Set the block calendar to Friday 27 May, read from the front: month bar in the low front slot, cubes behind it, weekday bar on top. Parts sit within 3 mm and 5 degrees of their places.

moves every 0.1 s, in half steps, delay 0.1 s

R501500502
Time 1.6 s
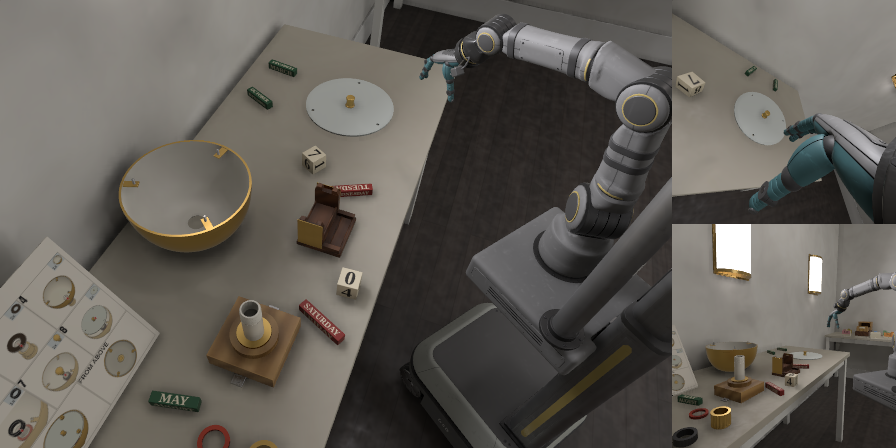C552 R569684497500600500444500583081t513490603i518589604m503590605e638627419

B500503504
B501510513
B503521526
B504531539
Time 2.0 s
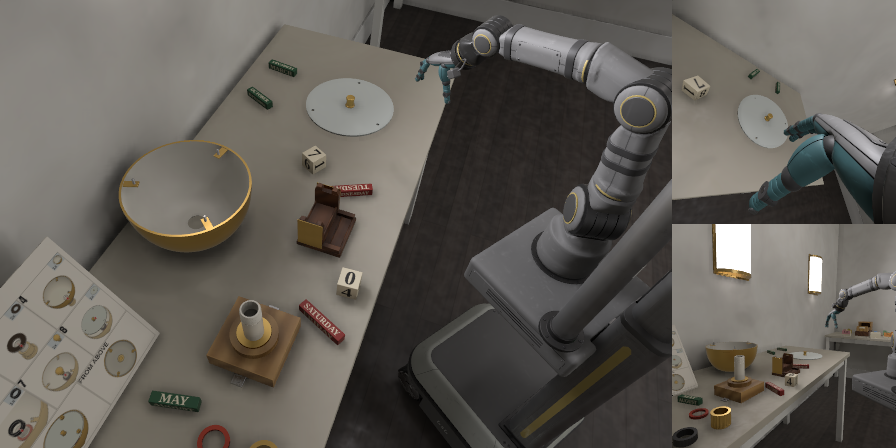C552 R565684494500600500442500581081t513490603i518589604m503590605e636627418

B505540550
B505547559
B505553567
B505557572
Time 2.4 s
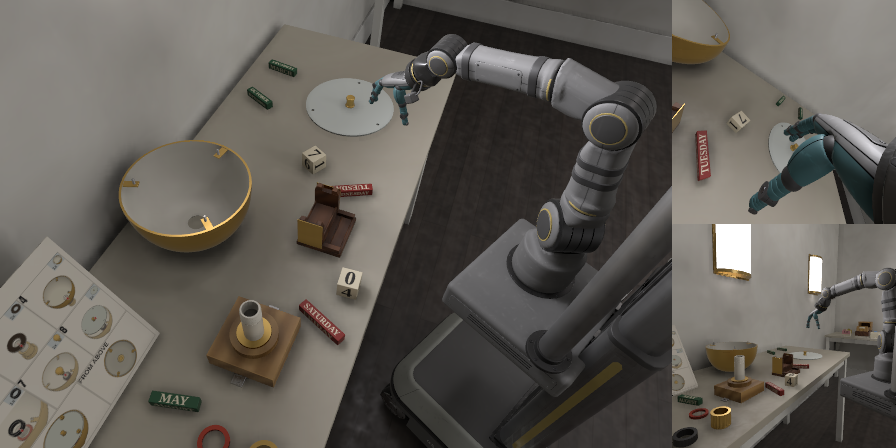C552 R535684470500600500429500571081t513490603i518589604m503590605e619627408

B505560575
B505560576
B505559574
B505555569
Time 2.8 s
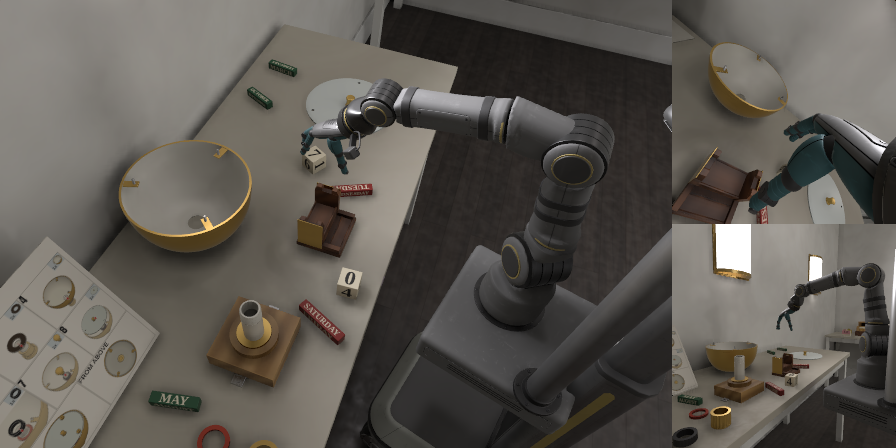C552 R500684428500600500415500553081t513490603i518589604m503590605e597627387

B505550563
B504543555
B504534544
B503525532
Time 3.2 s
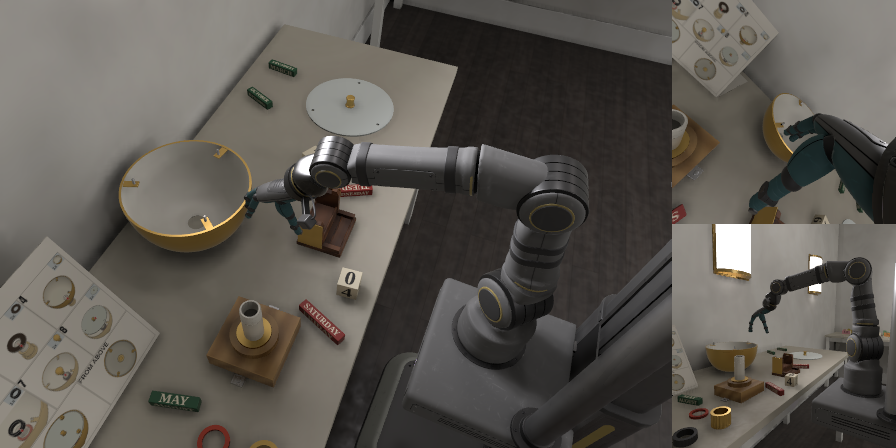C552 R480684389500600500407500537081t513490603i518589604m503590605e582627365

B502515519
hold
hold
R492490493496506502500t500501500i500499500m500499500 B500500500
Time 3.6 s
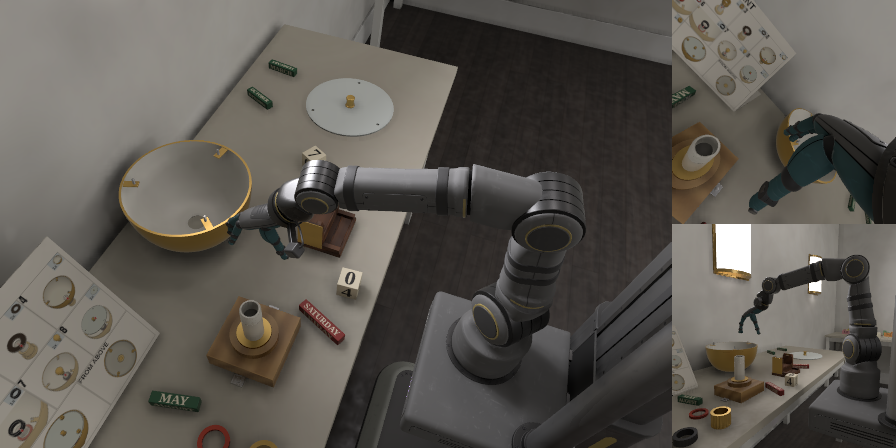C552 R476684379500600500405500533081t513490603i518589604m503590605e578627357

R482482478495514503500t500506501i500494501m500493500
R469482460491526504500t500511501i500489501m500488500
R461490450487536506500t500515501i500486501m500488500
R455502442486542507500t500513500i500488500m500488500
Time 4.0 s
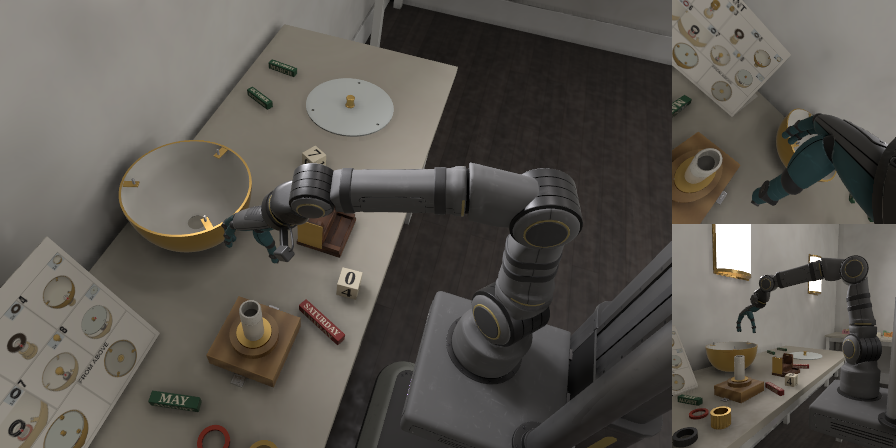C552 R472682373498600496410500544066t513500605i518578606m503579605e575628360

R453512437487544509500t500511500i500489500m500488500
R451518437487544509500t500502500i500499500m500495500
R453524438486544512500t500512499i500494499m500496499
R454530440487544513500t500502500i500498500m500498500
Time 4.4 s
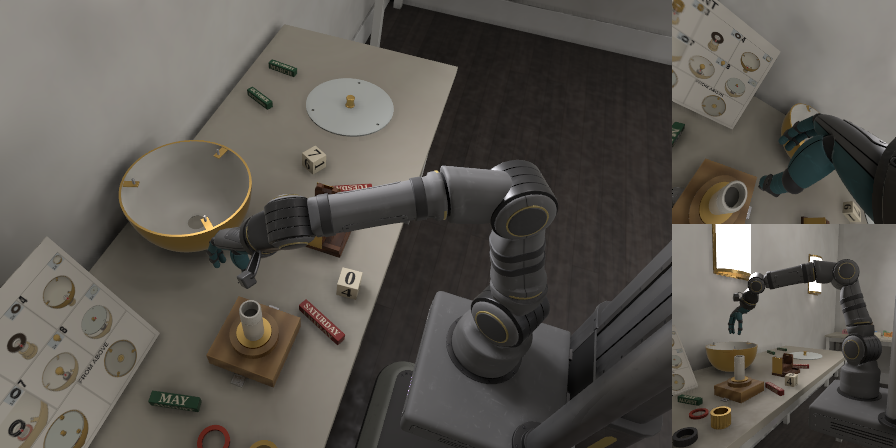C552 R465684364493599490422500562049t513508605i518570606m503570605e569630364

R456534439487544513500t500504500i500495500m500495500
R456538439489544514500t501510499i500492500m500495500
R456542439489544514500t502526493i500482496m500491498
R457548441492544515500t500504500i500497500m500498500
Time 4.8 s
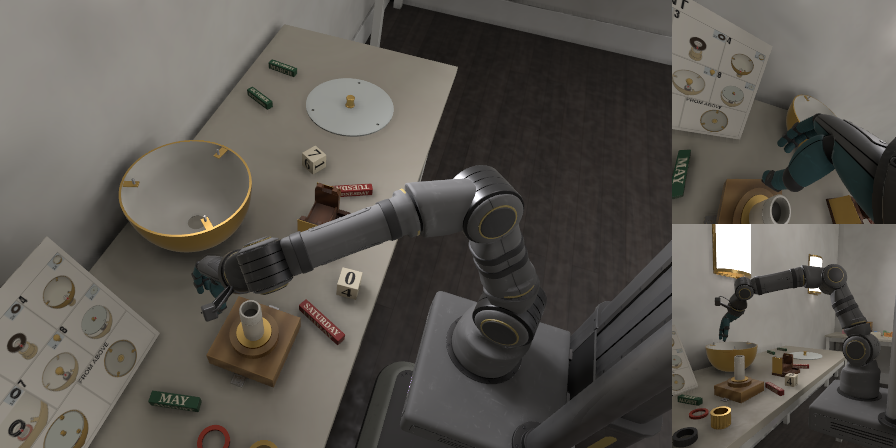C552 R457689353483598487440500580033t513518604i518562605m504565605e559633364

R458552443492544515500t499491502i500506501m500502501
R461558444493544517500t499485503
R461562444493544517500
R463570445494544519500
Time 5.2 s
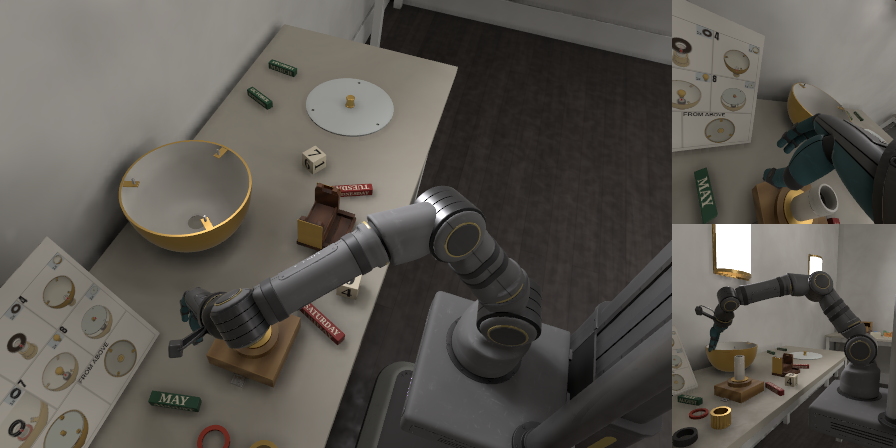C552 R449698344471595488462500592035t513516605i518564606m503565605e547640360

R465576448496544518500
R467588452497544517500t500499500
R469598455497544517500
R473612460497544517500e442600442
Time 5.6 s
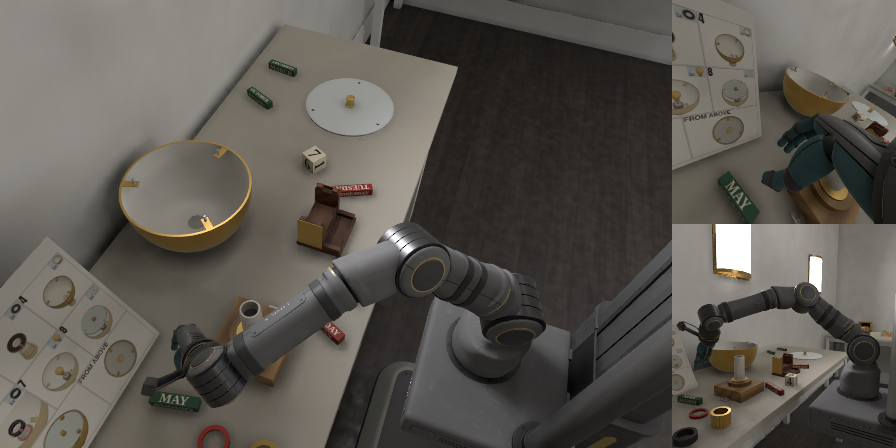C552 R443711335460591495486500599038t513514605i518564606m503565606e536650352

R479616468499540516500e450606445
R487604479500532513500
R495582489501522511500
R498548496501514506500
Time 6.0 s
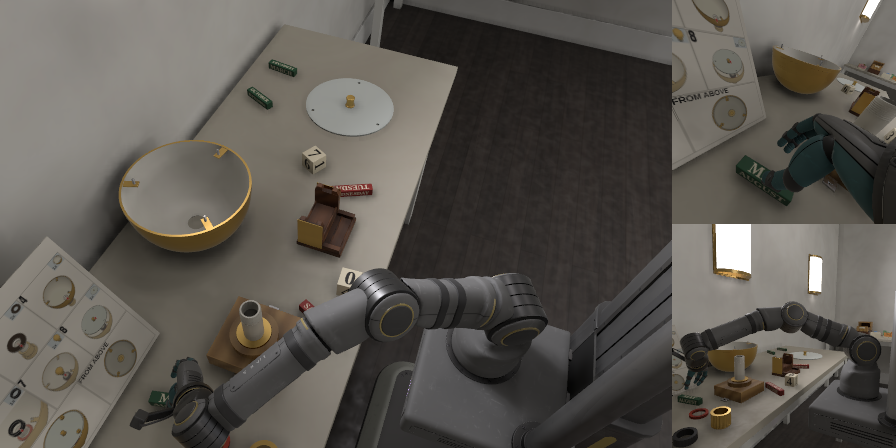C552 R439729330452588504508500600038t513514605i518564606m503565606e527667342

R502524499
hold
hold
hold
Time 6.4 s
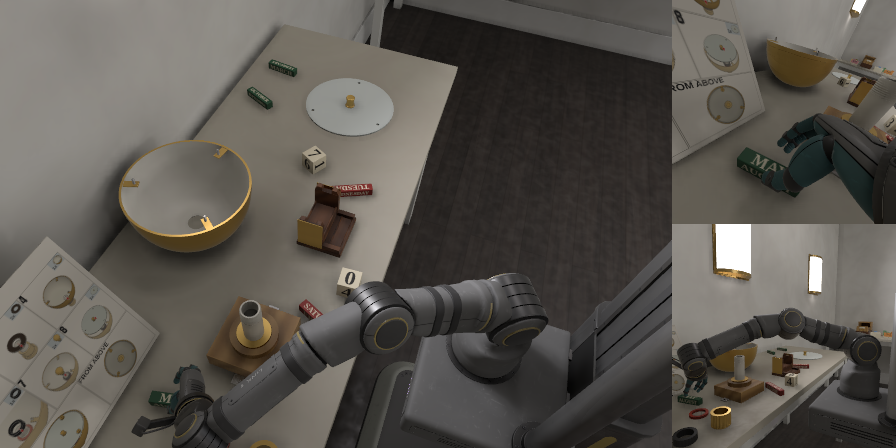C552 R439734330451587507513500599038t513514605i518564606m503565606e525672340

hold
hold
hold
R499496503
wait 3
R504516498t500503500i500496500m500497500
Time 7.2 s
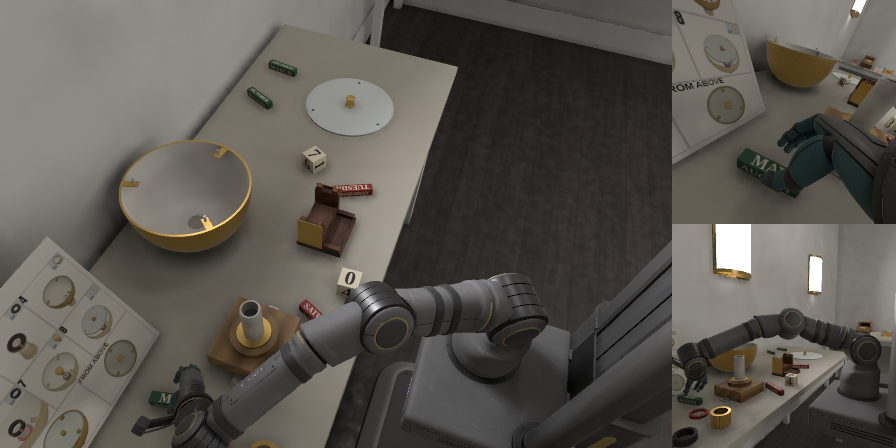C552 R439734330451587507513500599038t513514605i518564606m503565606e525672340

R504530494498498501500t500505500i500494500m500494500
R504538494t500505500i500494500
R503532496t500505500i500494500m500494500
R502520499t500505500i500494500m500494500
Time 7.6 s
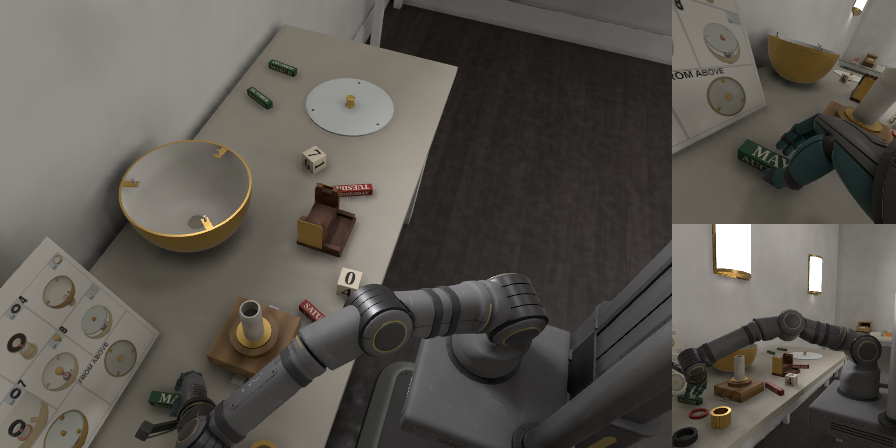C552 R439739329450587506512500599027t513519605i518558606m504559606e525674339

R501512502t500505500i500494500m500494500
Rt500505500i500493500m500494500
Rt500500499i500498500m500494500
Rt500504499i500496499m500499499
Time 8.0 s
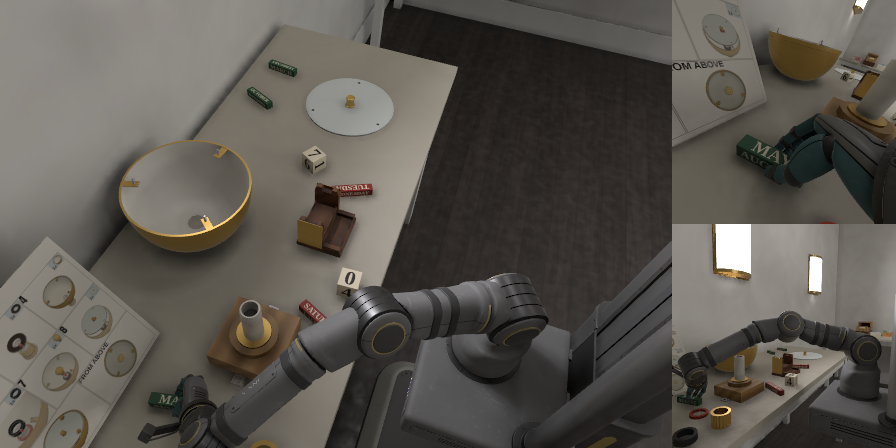C552 R440740329450587506512500599019t513521605i518553606m503553606e525675339

Rt500510497i500494497m500498498
Rt501516496i499491497m500497498
hold
R501498502i499491497
R501492502m500496498
R501474502
R501448502
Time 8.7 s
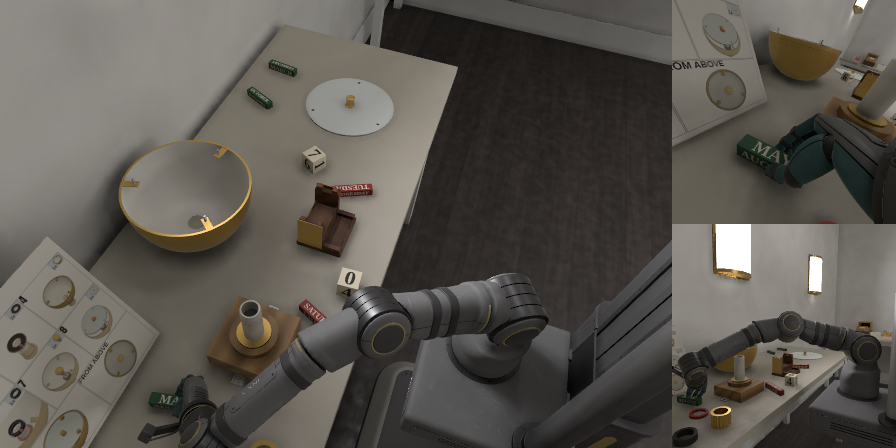C552 R440740329450587506512500599017t513523604i517552605m503553605e525674339

R501412502
R501382502
R501362502
R501356502
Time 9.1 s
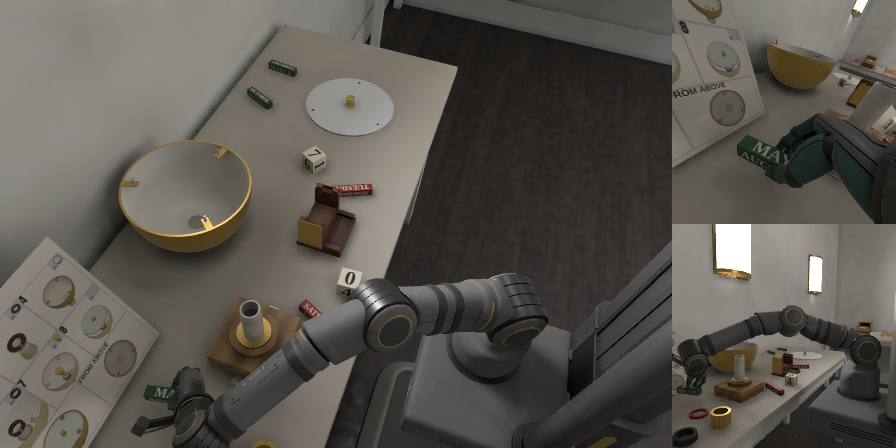C552 R440729329450587506512500599017t513523604i517552605m503553605e527669340

R501354502
R501358502
R501380502
R502408504
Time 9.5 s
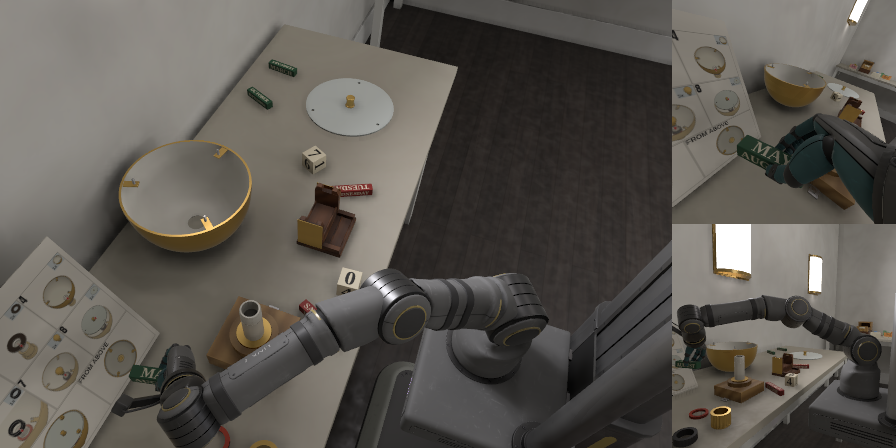C552 R439705329450587505512501599017t513523604i517552605m503553605e530662339

R501446502
hold
hold
hold
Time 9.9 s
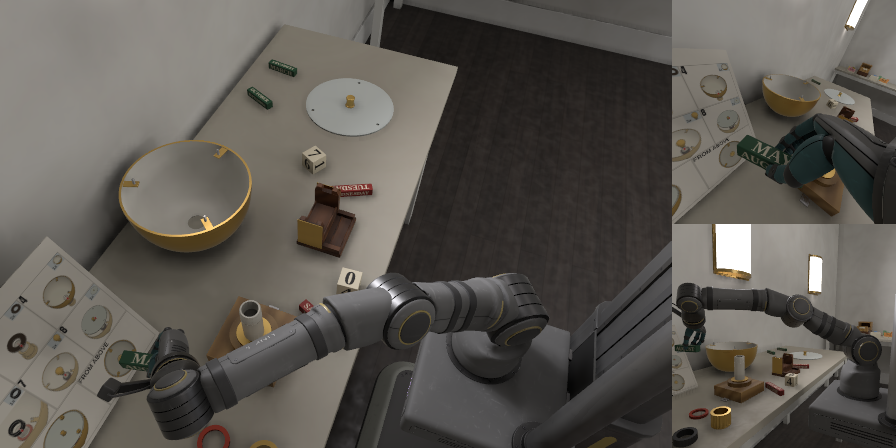C552 R440693329450587505512501599017t513523604i517552605m503553605e531662337

R501498502
hold
B500498500
B500493500
B500486500
B500478500
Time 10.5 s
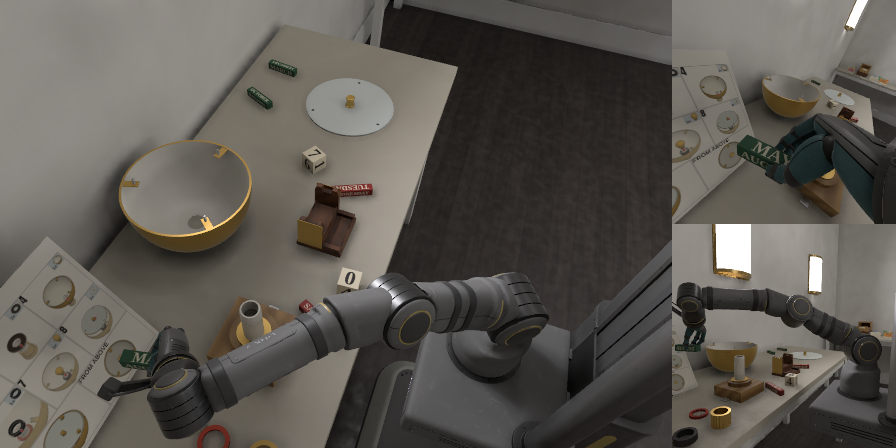C552 R440693329450587506512500599017t513523604i517552605m503553605e531662338

B500471500
B500464499
B500457499
B500451500
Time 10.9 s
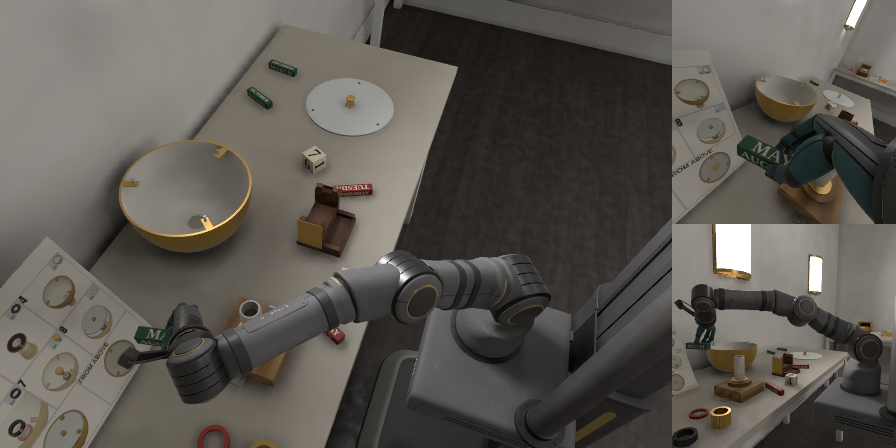C552 R444693341450587506512500599017t513523604i517552605m503553605e535662350

B500446500
B500441499
B500437499
B499434500
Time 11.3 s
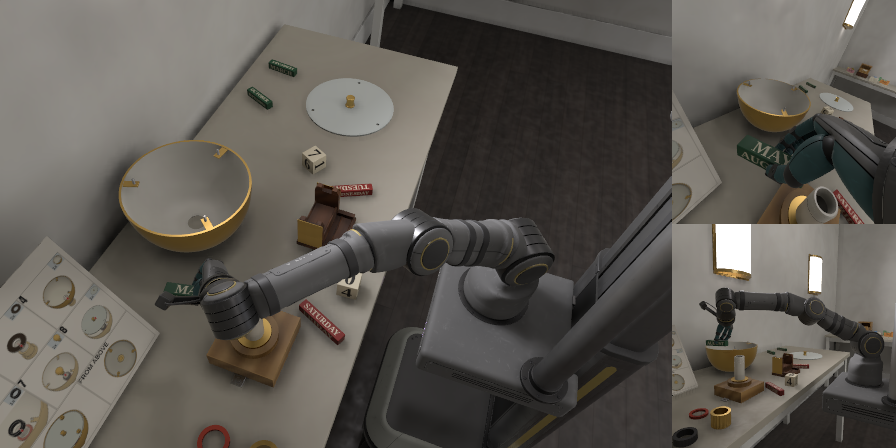C552 R452693367450587506512500599017t513523604i517552605m503553605e545662378

B499431500
B500429499
B500428499
B500428499
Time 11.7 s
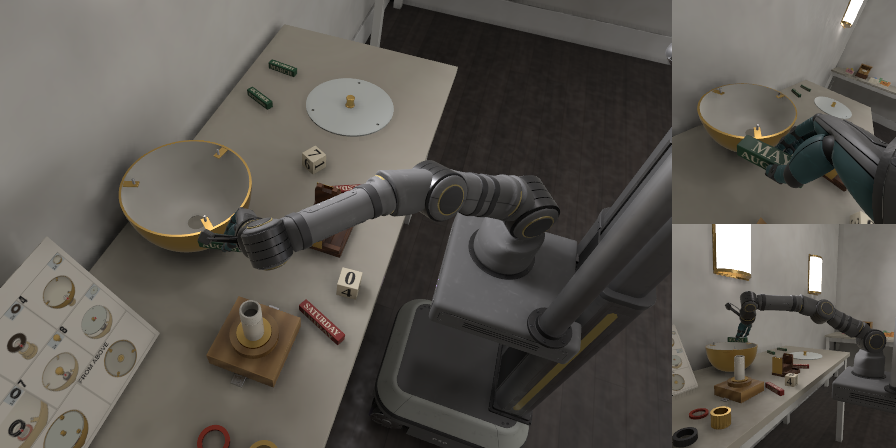C552 R461693392450587506512500599017t513523604i517552605m503553605e552662400

B500429499
B500430500
B500432500
B500436499
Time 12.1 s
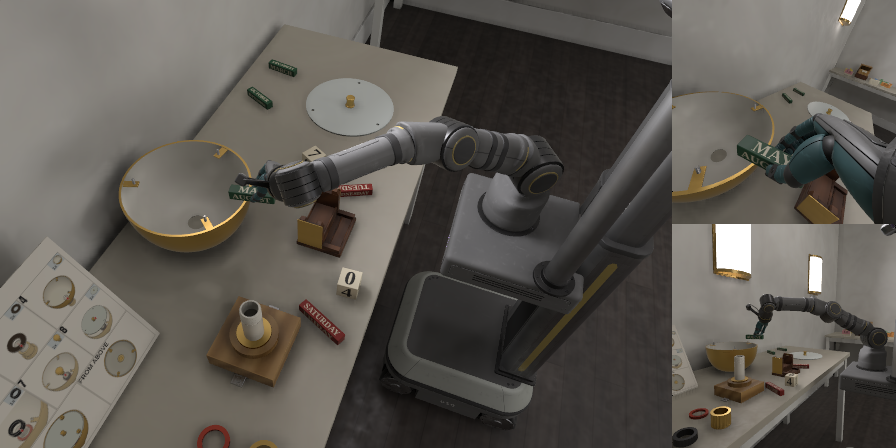C552 R471693421450587506512500599017t513523604i517552605m503553605e563662429

B500440499
B500444500
B500448500
B500454499
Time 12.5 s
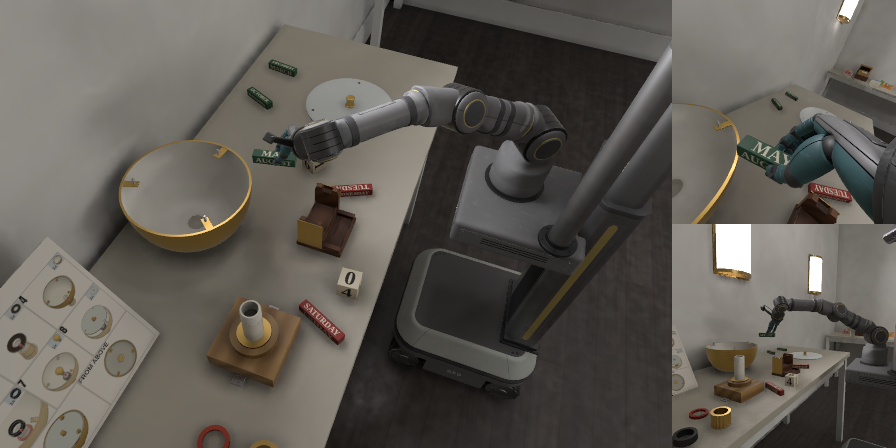C552 R480693447450587506513500599017t513523604i517552605m503553605e572662454

B499460499
Rt500514496m500497499 B499467500
B500475500
B500482500
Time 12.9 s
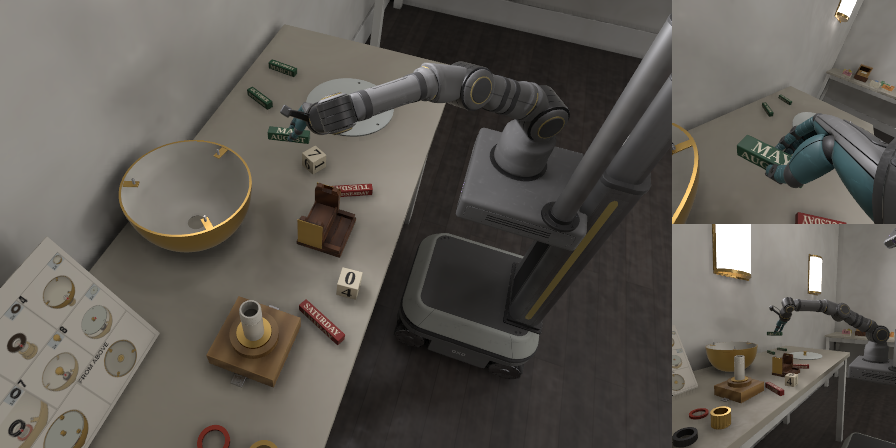C552 R487693465450587506513501599017t512523604i517552605m503553605e578662473

B500489500
hold
hold
R511484504499496494500
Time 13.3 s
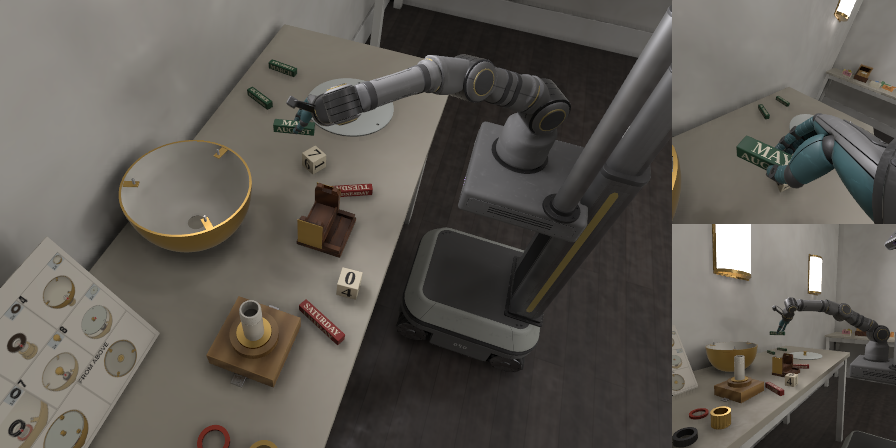C552 R488693469450587506513501599017t512523604i517552605m503553605e579662476

R526470512497490486500
R548458521497484477500
R563458527497478468500
R573464530499476462500
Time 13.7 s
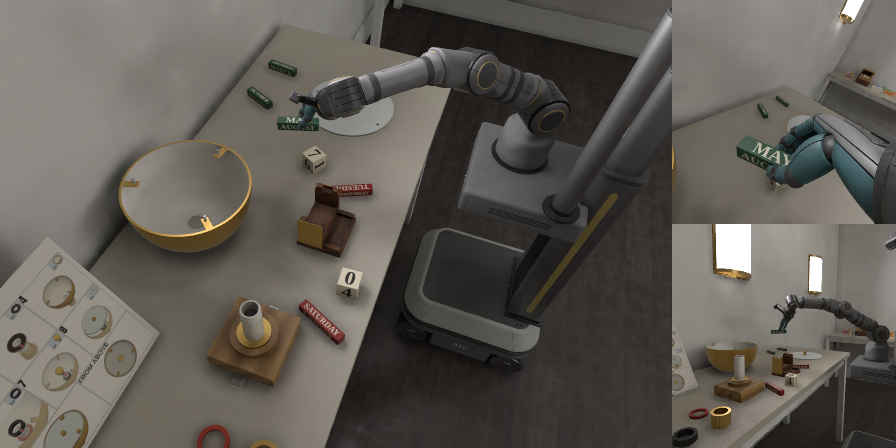C552 R492689469456590503508501600017t512523604i517552605m503553605e581657479

R574472532500474460500
R572482531502474459500
R569488530502472459500
R565496528504472458500
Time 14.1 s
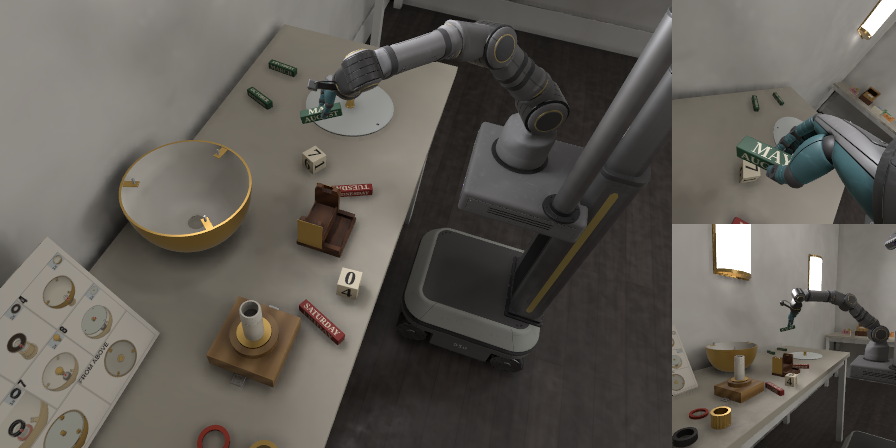C552 R506685475479598498492500600017t512523604i517552605m503554605e590645488

R561500528506474459500
R556506528508474458500
R554510527509474460500t503514496
R548516525509474460500
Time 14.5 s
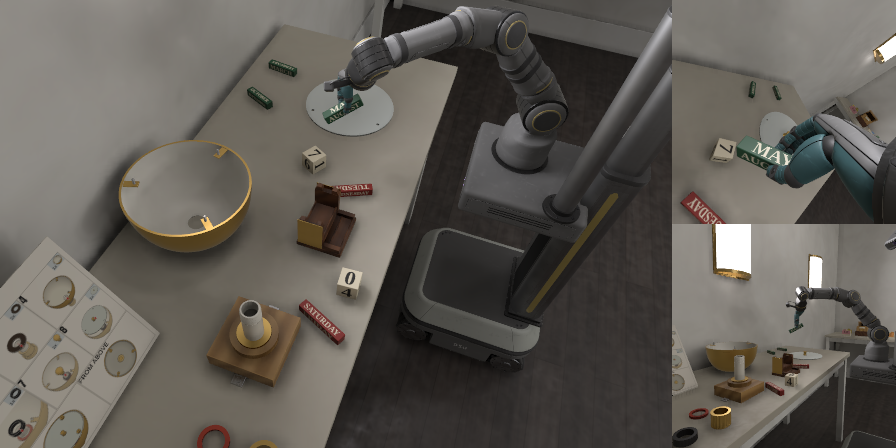C552 R515685478500600499479501598017t512523604i517552605m503554605e593642490

R546520524512474461500
R542528521514474462500
R538532521515474463500
R533536521517474462500
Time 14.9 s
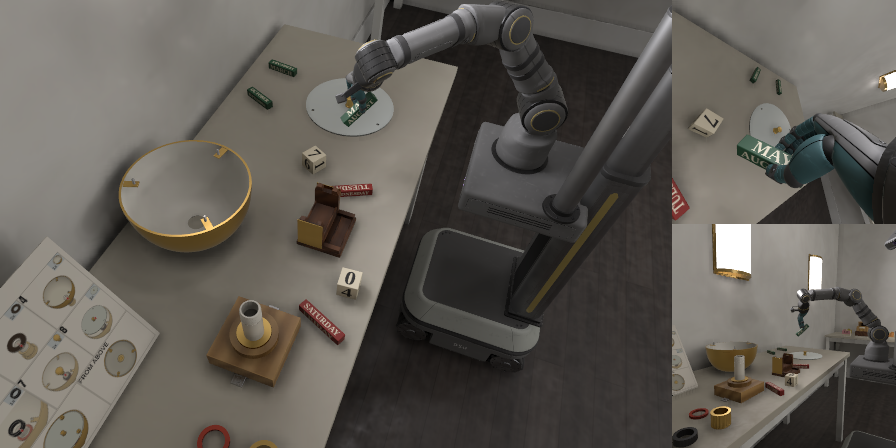C552 R524688482522597507464501593017t513523604i517553605m503553605e595640492

R528540520517474462500
R524548517520474463500e482514504
R519554515521474465500
R513562513521474467500
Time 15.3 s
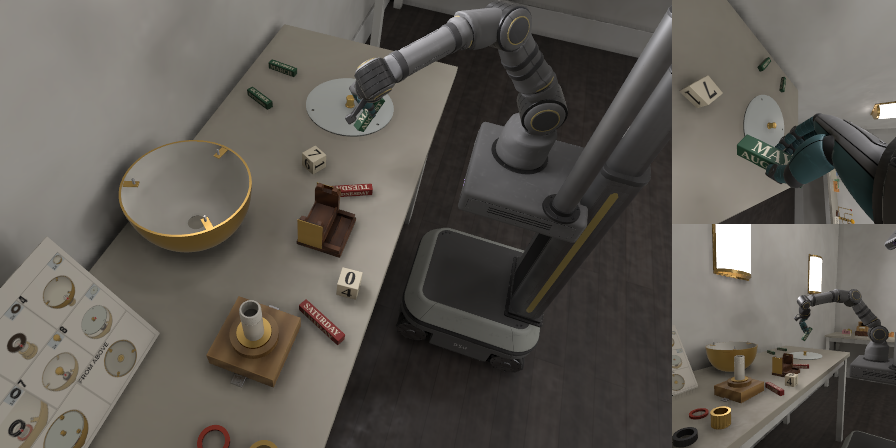C552 R530694486540589521450501587017t513523604i517553605m503553605e594641492

R508568512521474467500
R503578510524474468500
R496586506527474469500
R488598504528472470500
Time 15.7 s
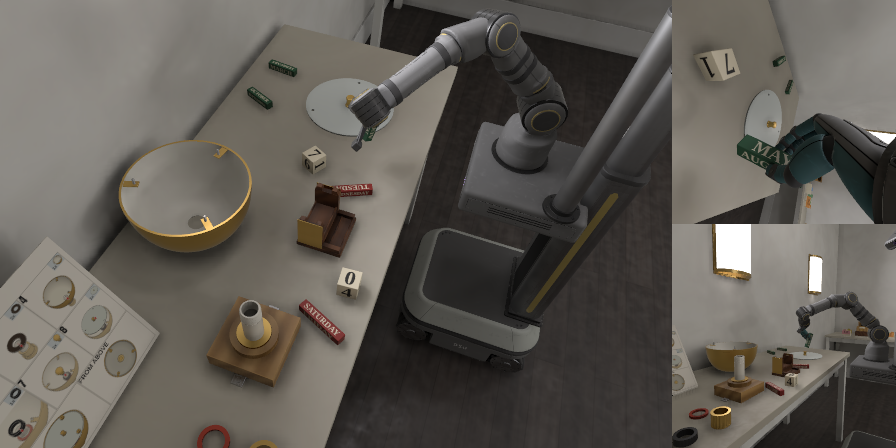C552 R532705488552576539438502579017t513523604i517553605m503553605e589645492

R483604502526474471500
R479602499523476475500
R479590499520482481500
R486568498514488488500
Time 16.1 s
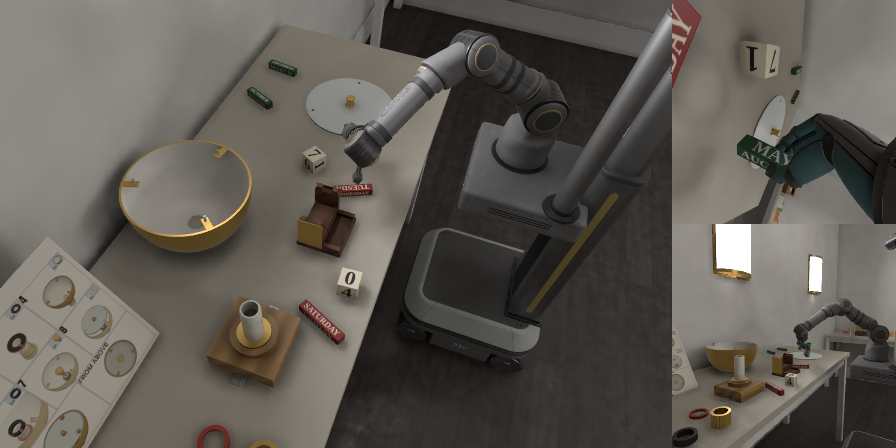C552 R530721489556559558428502569017t513523604i517553605m503553605e581656487

R494546501
R498526501
R499516503
Rt500513496i500490497
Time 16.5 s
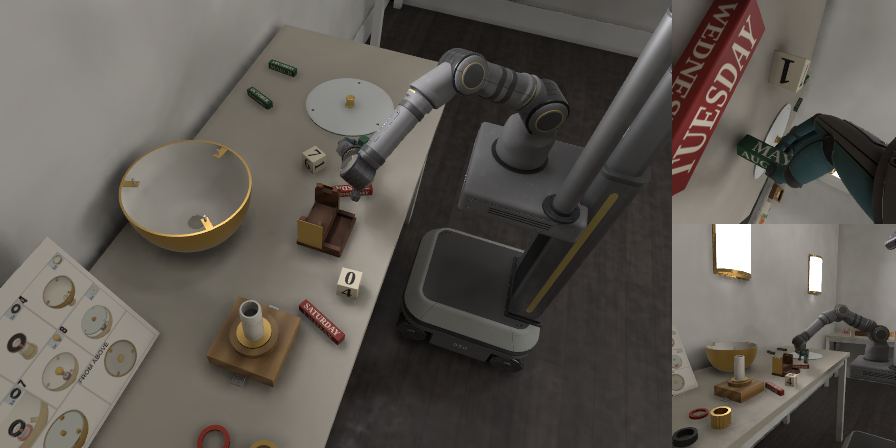C552 R528731489556552564424501565017t513523604i517553605m503553605e577664483

hold
hold
R501502502t501510498i500492498
Rt501504500i500497500m500499500
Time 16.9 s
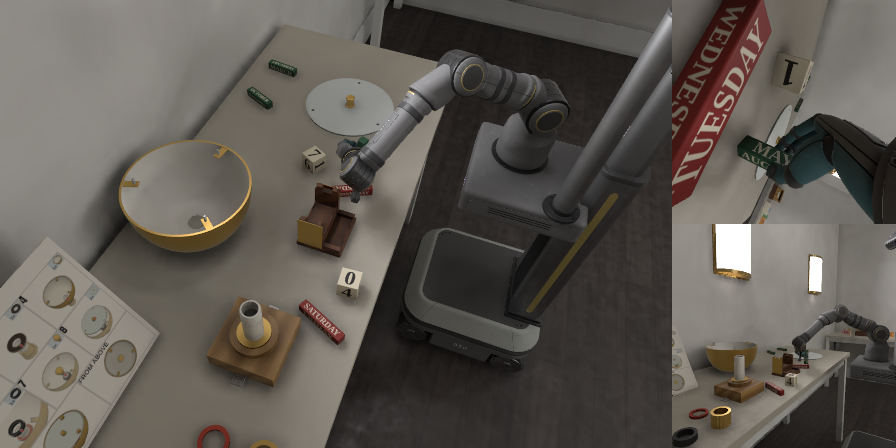C552 R528732489556552564424501565017t512523604i518552606m503553605e576664483

Rt500499500i500501500m500501500
R501500502i500502500m500502500
R501498502t501499500i500502500m500502500
R500494500498498501500t501498500i500503500m500503500e499498507
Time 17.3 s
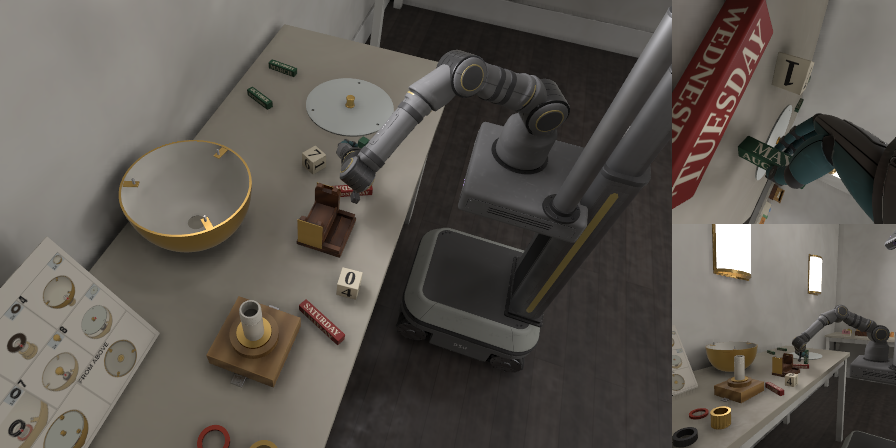C552 R528732489556552564424501565021t511521604i518554606m503554605e576664483

R494488492496496502500t501494500i500507500m500506500
R484480481494492505500t500492500i500510499m500509500
R478470473486486512500t500495500
R476464470475478517500
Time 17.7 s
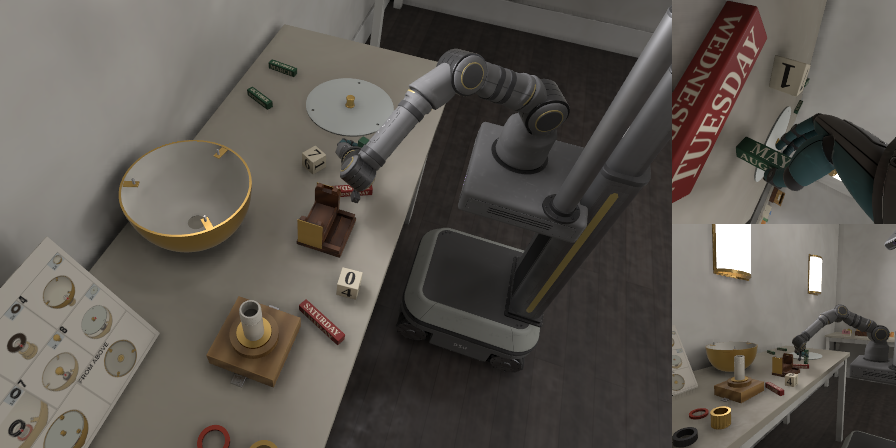C552 R527730487554554564423501564032t512516605i518560606m503560605e577664484

R480460474470472520500
R482458478466470522500
R487458484465470520500
R490460489464470518500
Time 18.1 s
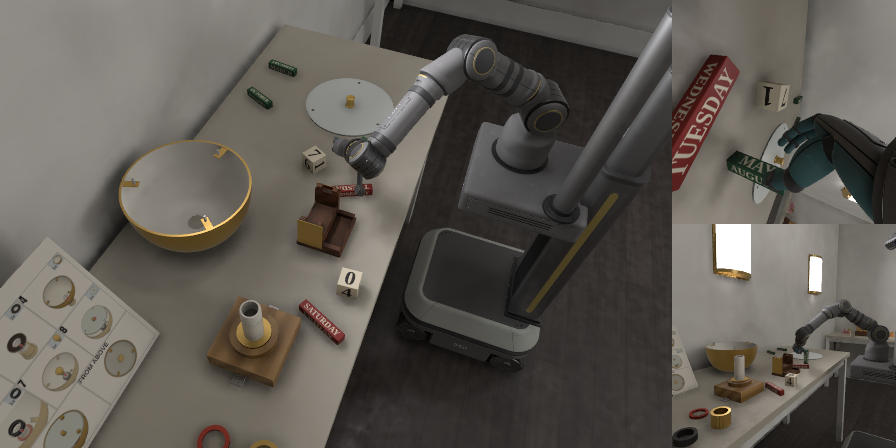C552 R522724482536571561413502550038t512514605i518565605m503565605e584652488

R495462498463470516500
R497464504463470516500
R501466511462470514500
R501470515462470513500
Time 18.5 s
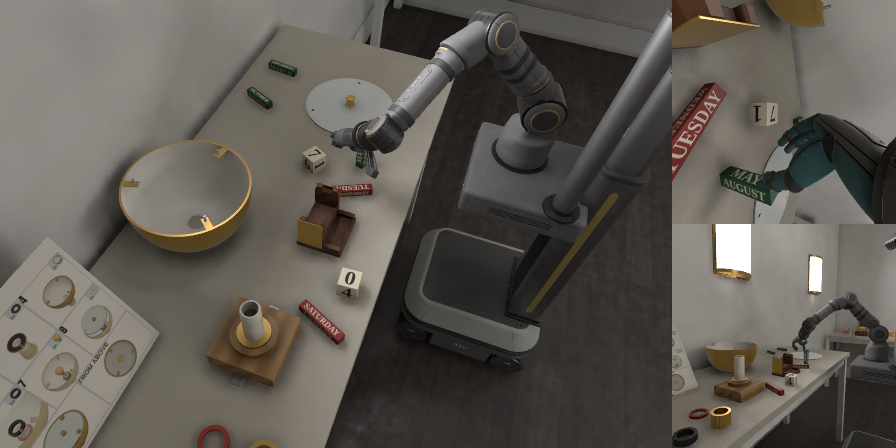C552 R520719481521583551407502536038t512514605i518565605m503565605e591643494

R503474519461470511500
R502478521460470509500e575460534
R502480526459470507500e570468532
R501484529460470505500
